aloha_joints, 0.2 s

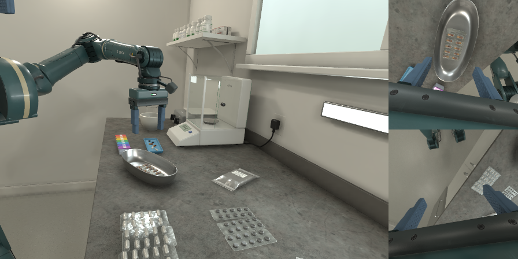R joints 151 0 -108 60 151 -108 60, 351 29 412, 0 0 -100, 0 100 0, 110. L joints 19 118 -16 112 -64 85 -6, 319 461 153, 0 1 -100, -32 -95 -1, 80. Torso joints 366. Camera 760 -114 350, -43 87 -26, 89 46 8
[0.332, 2.056, -0.280, 1.957, -1.125, 1.481, -0.107, 0.73, 2.639, -0.004, -1.878, 1.045, 2.638, -1.888, 1.053, 1.00, 0.366]

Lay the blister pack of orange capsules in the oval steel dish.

[0.327, 2.061, -0.262, 1.946, -1.114, 1.498, -0.112, 0.73, 2.639, -0.003, -1.878, 1.045, 2.638, -1.888, 1.053, 1.00, 0.366]
